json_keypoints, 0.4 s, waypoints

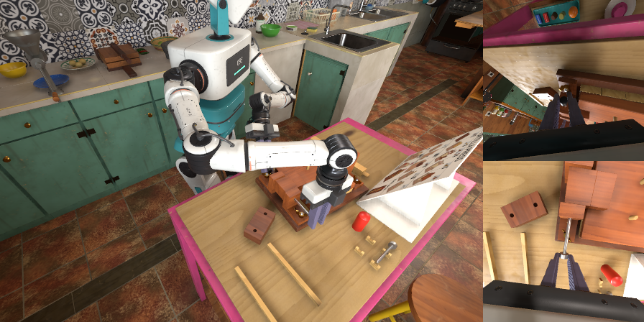R 559 -362 95, 4 -3 -100, 60 80 0, 21. L 355 -208 87, 41 -63 -66, 56 74 -37, 19. Base. Camera 505 -794 678, -29 67 -68, 91 41 1
{"right": {"points": [553.8, -358.1, 214.9, 546.6, -378.4, 95.1, 571.2, -345.9, 95.0]}, "left": {"points": [305.3, -132.3, 166.2, 365.3, -193.9, 80.3, 343.8, -222.6, 94.6]}, "base": [0.0, 0.0, 0.000]}

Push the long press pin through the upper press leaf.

{"right": {"points": [545.2, -352.0, 215.1, 544.1, -363.7, 95.2, 556.2, -347.8, 95.2]}, "left": {"points": [305.3, -132.0, 166.3, 360.2, -200.5, 83.9, 349.0, -215.4, 91.3]}}
